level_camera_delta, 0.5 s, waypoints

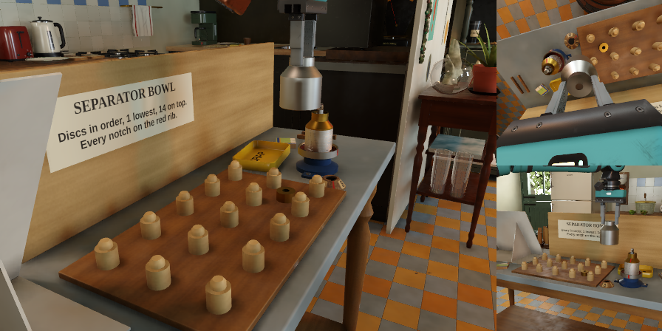R 97 61 719, 0 100 0, -47 0 -88, 44. Camera 306, 0 35 94, 100 1 0

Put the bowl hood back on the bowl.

R552497581501500499490
